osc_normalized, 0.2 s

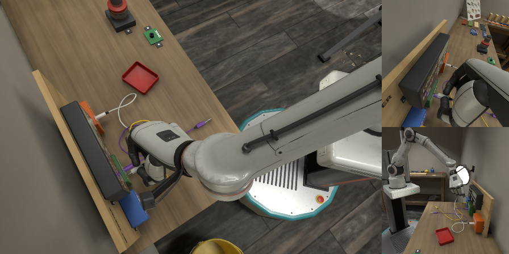R 668 320 145, 23 33 -92, 67 -74 -10, 0, tips 25 53 155, 26 78 157, 9 64 88, -15 61 79, -32 60 72. Base. Camera 574 399 745, -1 -34 -94, -97 -21 9

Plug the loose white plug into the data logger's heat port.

[0.039, 0.034, -0.004, 0.027, -0.019, -0.021, 1.00, 0.000, 0.000, 0.000, 0.000, 0.000, 0.000, 0.000, 0.000, 0.000, 0.000, 0.000, 0.000, 0.000, 0.000, 0.000, 0.000, 0.000, 0.000]
